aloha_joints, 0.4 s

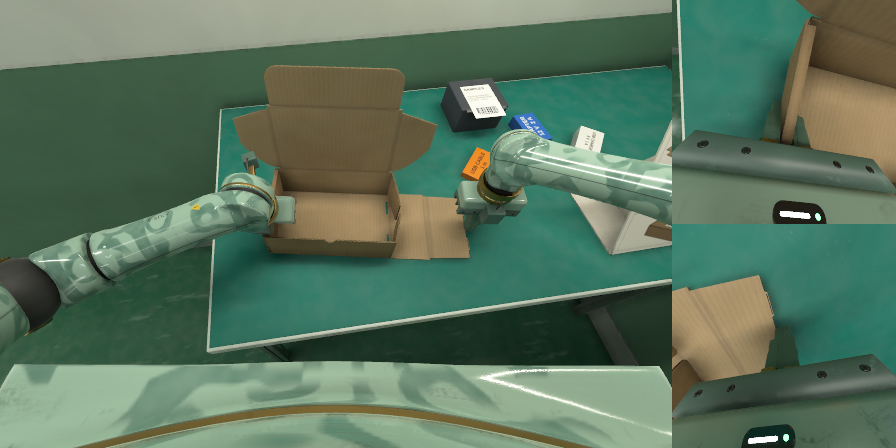R joints 64 49 -88 92 91 -82 73, 446 -286 16, -1 0 -100, -5 -100 0, 0. L joints 41 32 -68 104 46 -91 91, 468 129 26, 47 -2 -88, -4 -100 0, 9. Torso joints 376. Base. Camera 118 -1 595, 49 0 -87, 0 -100 0
[0.707, 0.553, -1.189, 1.814, 0.806, -1.587, 1.588, 0.09, 1.110, 0.856, -1.539, 1.602, 1.597, -1.438, 1.274, 0.00, 0.376, 0.000, 0.000, 0.000]

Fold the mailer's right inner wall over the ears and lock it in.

[0.702, 0.549, -1.195, 1.794, 0.784, -1.554, 1.579, 0.08, 1.172, 0.864, -1.532, 1.678, 1.666, -1.521, 1.348, 0.00, 0.375, 0.000, 0.000, 0.000]
